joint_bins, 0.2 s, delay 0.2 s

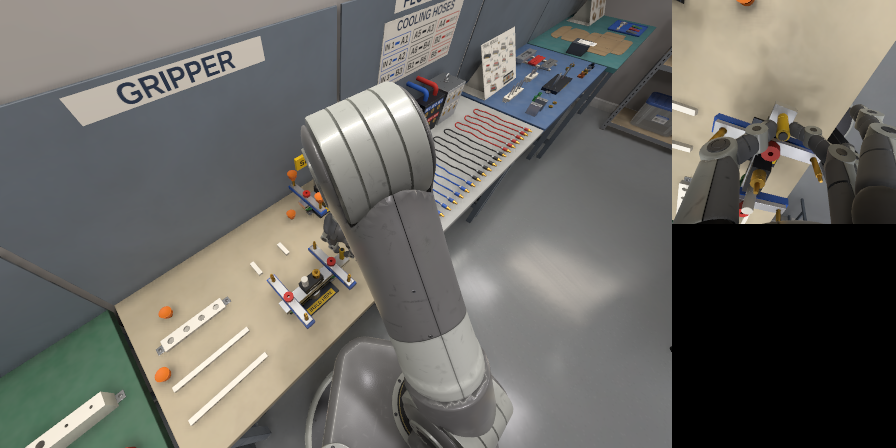R joints -54 31 -28 120 14 41 105, 452 222 983, -2 -1 -100, -29 -96 2, 13, tips 0 -20 175, 30 95 176, 0 15 178, -30 95 176. Torso joints 865. Base. Camera 13 169 1725, 59 10 -80, 17 -99 0

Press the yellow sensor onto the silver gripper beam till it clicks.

128 128 128 128 128 128 128 1 128 128 128 128 128 128 128 128 128 128 128 128 128 128 128 128
